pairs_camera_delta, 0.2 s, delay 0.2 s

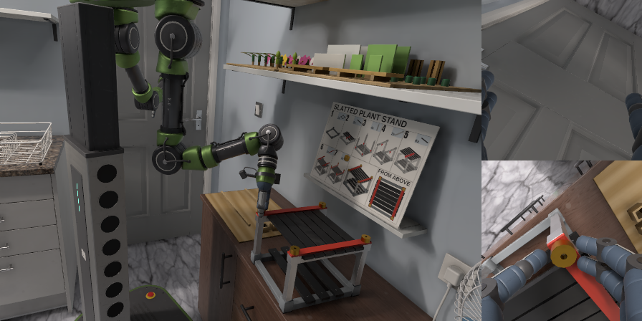R 69 160 997, -7 92 39, 17 -38 91, 29, tips 0 -23 145, 12 23 146, -12 23 146. L -497 -315 1948, -6 68 73, -76 45 -47, 126, tips 0 75 145, 12 -74 147, -12 -74 147. Base. Camera 1471, 8 -94 -32

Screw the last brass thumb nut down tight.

R: position x=+1 y=+0 z=+1 rotation rx=+2.8 ry=-30.2 rz=-10.4 grip=+2 thumb thumb_x=+0 thumb_y=-1 thumb_z=+0 index index_x=+0 index_y=+1 index_z=+0 middle middle_x=+0 middle_y=+0 middle_z=+0 | L: position x=+0 y=+0 z=+0 rotation rx=+0.1 ry=+0.0 rz=+0.0 | base forward=+0 left=+0 turn_left=+0.0
